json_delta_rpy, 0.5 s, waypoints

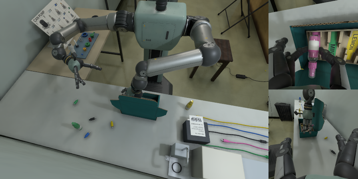R 466 -351 217, 33 89 -30, 94 -27 22, 126, tips 0 -76 145, 23 103 129, 0 74 147, -23 103 129. L 508 -107 65, -5 -23 -97, 19 95 -23, 24, tips 0 22 144, 23 -77 145, 0 -19 146, -23 -78 145. Base. Camera 884 11 837, -50 -13 -86, -18 98 -4

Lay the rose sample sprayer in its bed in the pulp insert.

{"right": {"position": {"x": 0.0, "y": 0.1, "z": 0.3}, "rotation": {"roll": -0.2, "pitch": -0.2, "yaw": 0.0}, "thumb": {"thumb_x": 0.0, "thumb_y": 0.2, "thumb_z": 0.1}, "index": {"index_x": 0.0, "index_y": 0.3, "index_z": -0.3}, "ring": {"ring_x": 0.0, "ring_y": 0.3, "ring_z": -0.3}}, "left": {"position": {"x": -6.6, "y": 2.8, "z": -30.0}, "rotation": {"roll": -4.2, "pitch": 0.9, "yaw": 4.1}, "grip": 0.07, "thumb": {"thumb_x": 0.0, "thumb_y": -11.4, "thumb_z": -3.7}, "index": {"index_x": 0.0, "index_y": -0.1, "index_z": -0.1}, "middle": {"middle_x": 0.0, "middle_y": 16.7, "middle_z": -6.8}, "ring": {"ring_x": 0.0, "ring_y": -0.1, "ring_z": -0.1}}, "base": {"forward": -0.6, "left": 0.5, "turn_left": 0.0}}
